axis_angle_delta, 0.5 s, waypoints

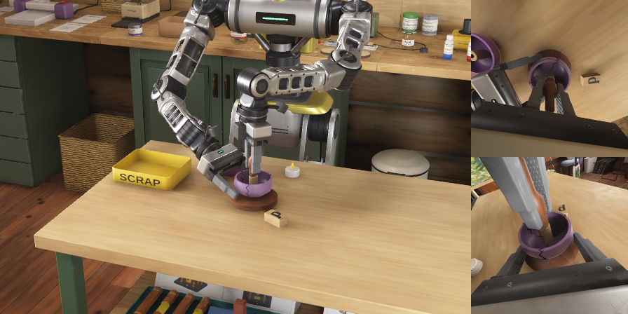R 572 51 36, 36 83 -43, 92 -40 0, 92. L 578 68 97, 0 0 -100, 78 63 0, 25. Camera 2099 496 815, -87 -27 -40, -30 96 0

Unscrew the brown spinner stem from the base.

right position: -0.1 -0.2 -1.1; rotation: -0.86 0.49 -0.12 1.5; gripper: 9.2
left position: -0.1 0.0 0.3; rotation: 0.00 0.00 1.00 68.9; gripper: 0.0
